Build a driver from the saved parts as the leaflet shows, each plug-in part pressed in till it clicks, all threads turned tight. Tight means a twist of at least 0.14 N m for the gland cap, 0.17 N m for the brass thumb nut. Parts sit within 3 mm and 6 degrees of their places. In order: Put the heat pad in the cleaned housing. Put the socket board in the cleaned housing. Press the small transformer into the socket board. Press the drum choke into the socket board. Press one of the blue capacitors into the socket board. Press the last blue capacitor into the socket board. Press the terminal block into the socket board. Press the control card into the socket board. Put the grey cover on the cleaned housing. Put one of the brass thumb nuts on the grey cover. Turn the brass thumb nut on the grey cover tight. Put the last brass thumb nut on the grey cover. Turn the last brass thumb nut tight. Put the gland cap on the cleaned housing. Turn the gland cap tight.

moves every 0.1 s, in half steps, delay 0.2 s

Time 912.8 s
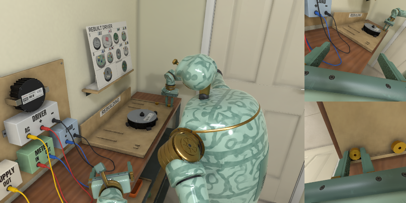C523 R535661609500600500405500532024e595592572 L466627410486518597598490516110e536637325

hold
R496488493
R489474483500496500500
R472466460501490501500
R458466438501484501500
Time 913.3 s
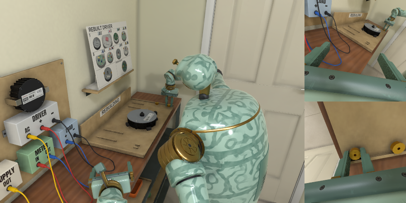C523 R534659608500600500405500532024e595591571 L466627411486518597598490516110e536637325

R450464425501478499500
R448464419500476497500
R446464418500474500500
R446466415499474501500e466474500
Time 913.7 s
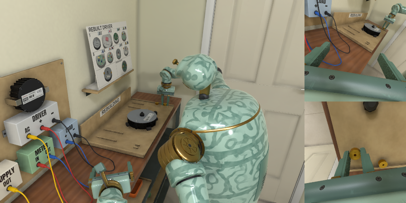C523 R525652594500600502402500518024e594589571 L466627410486518597598490516110e536637325

R448466414500474500500e462472499
R448468417500474500500e455472494
R446472415497474500500
R443474415497474500500
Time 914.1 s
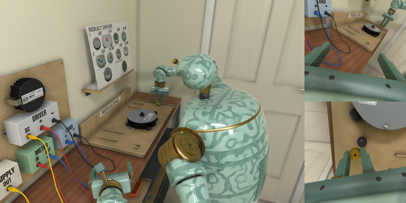C523 R514645576500600502400500499024e587583571 L466627410486518597598490516110e536637325

R443478415500474500500
R442486414500476500500
R439492414499478501500
R438498418499478501500
